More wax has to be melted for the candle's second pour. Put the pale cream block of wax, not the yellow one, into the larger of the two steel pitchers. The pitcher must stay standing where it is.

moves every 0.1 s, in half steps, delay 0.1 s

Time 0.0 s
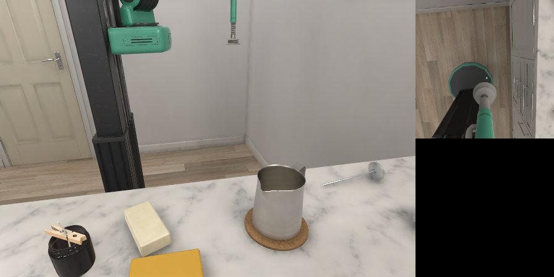C524 R519512450500600500515500401040e462396479

hold
R496502493500504500500
R492504483500508500500
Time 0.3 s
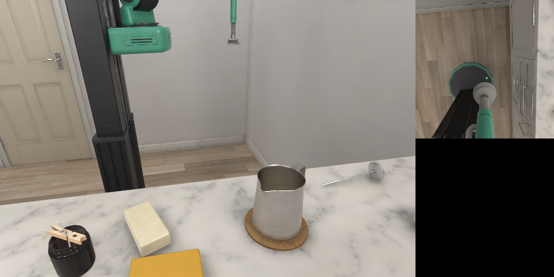C524 R519512450500600500515500401040e462396479

R483510469500516500500
R476516452500526500500
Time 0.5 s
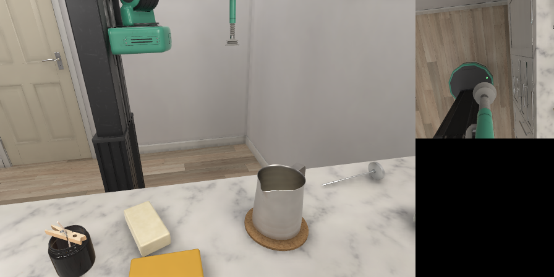C524 R517513447500600500509500400040e462396478

R469522439500534500500
R465522432500538500500
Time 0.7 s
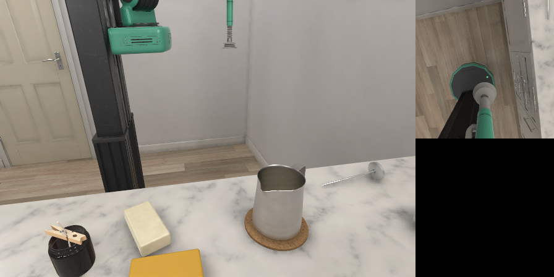C524 R514515441500600500497500400040e463397475

R465522430500538500500
R465522430498538500500
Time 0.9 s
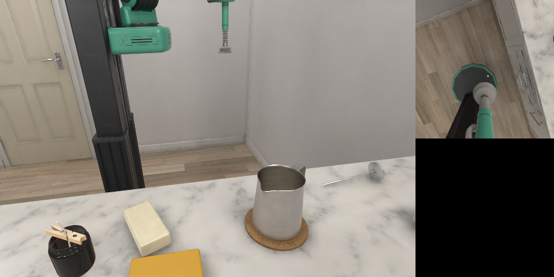C524 R510518434500600501483501401040e464397472

R465522432498538500500
R463522432498538500500
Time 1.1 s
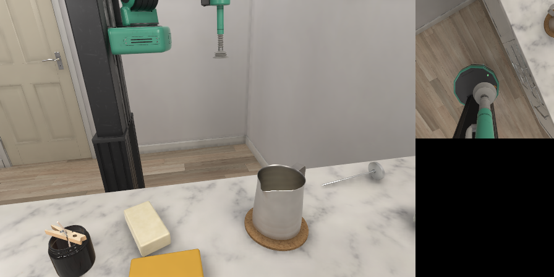C524 R506520426500600500469501405040e464399468

R465522432498538500500
R463524432498538502500
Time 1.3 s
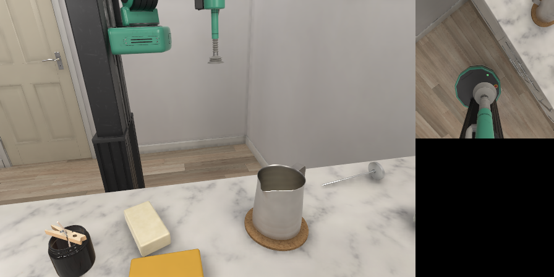C524 R502523419501600500456501410040e464400463

R465524432498538502500
R465524432498538500500
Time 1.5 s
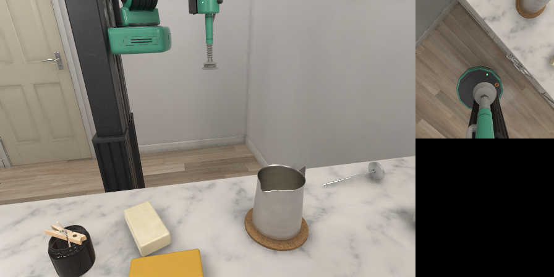C524 R498525412500600500444500417040e465402459

R465522432498538500500
R465522432498538500500
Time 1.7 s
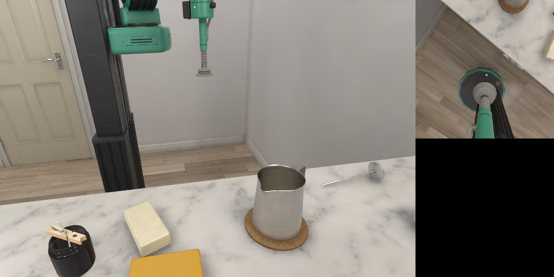C524 R495528405500600500433500426040e465405454

R466524434498538500500
R466524434500538500500
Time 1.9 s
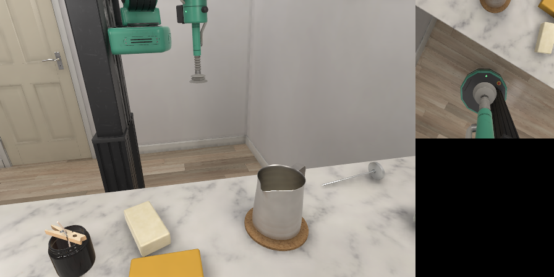C524 R491530397500600500423500436040e464407448

R466524434500538500500
R466526434498536500500
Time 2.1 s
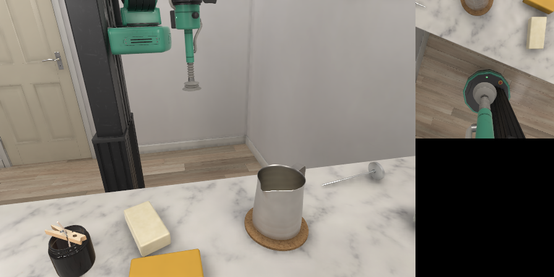C524 R488532392500600501417501444040e464409446

R466526436498536500500
R466528436498538500500
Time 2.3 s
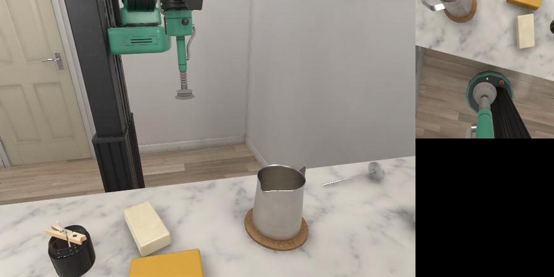C524 R483536383500600501409501459040e463414438

R466528436498538500500
R466530436498538500500
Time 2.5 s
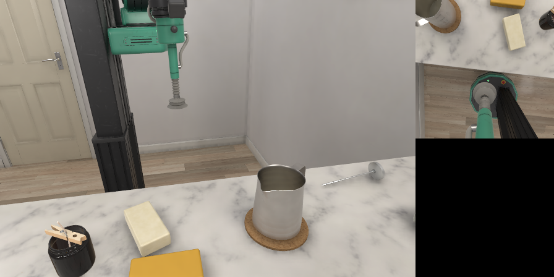C524 R480539376500600501404501473040e461419433

R468532437498538500500
R468534437498538500500
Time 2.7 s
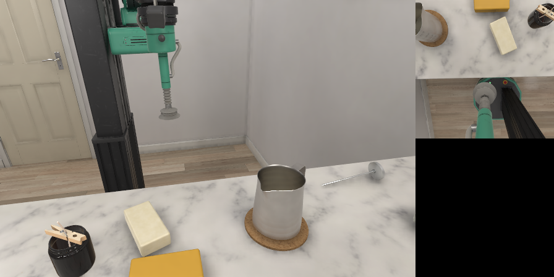C524 R476543369500600501401500486040e460424428

R469536439498538500500
R469540441498538500500
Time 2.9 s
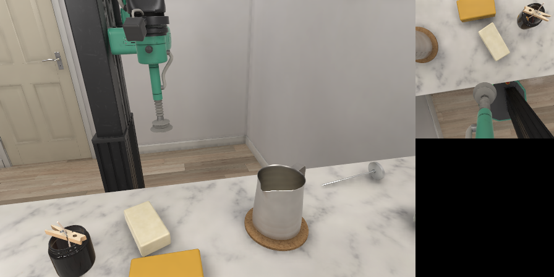C524 R472547362500600501400500501040e459429423

R470544445498536500500
R473548448498536500500
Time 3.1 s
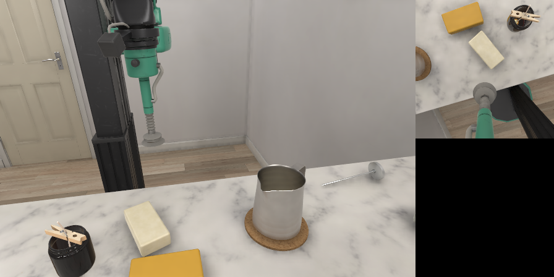C524 R469551356500600501401500514040e457436419

R476558452498532500500
R479568459498522500500
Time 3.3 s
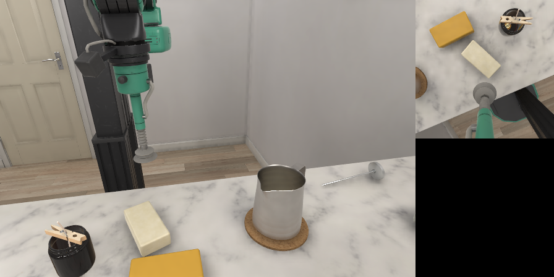C524 R466557351500600501403500526040e456444415

R484564473498510500500
R493550487
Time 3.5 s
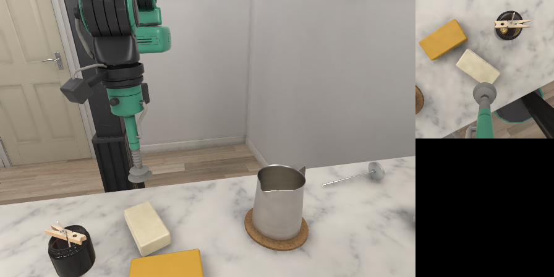C524 R464565347500600501405500531040e455452412

R499528496
R500510502498500500500
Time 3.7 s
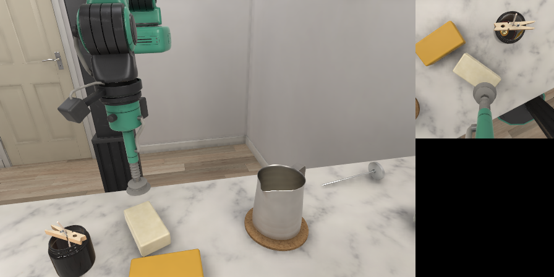C524 R464568347500600501405500531040e455455412

hold
hold
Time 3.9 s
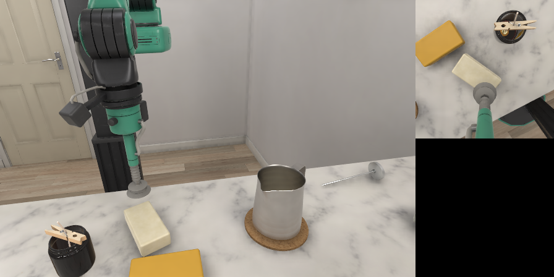C524 R464568346500600500405500531040e455455412

hold
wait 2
R503498504
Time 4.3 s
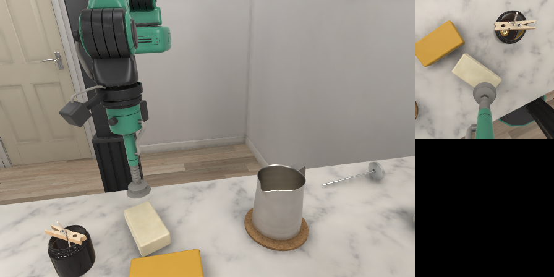C524 R464568346500600500405500531040e455455412

hold
R503498504
hold
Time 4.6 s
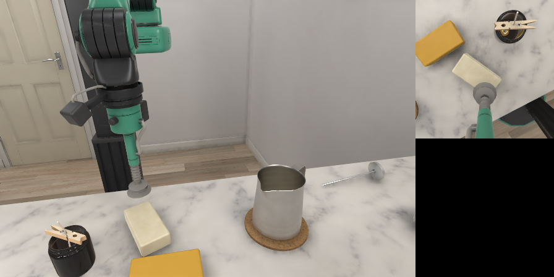C524 R464568347500600500405500531040e455455412

hold
R496508503
R493520504
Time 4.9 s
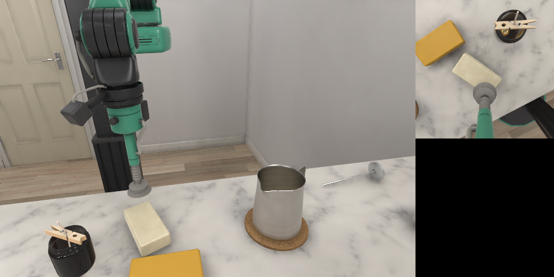C524 R464569347500600500405500531040e455455412

R493536504
R495544503500502500500
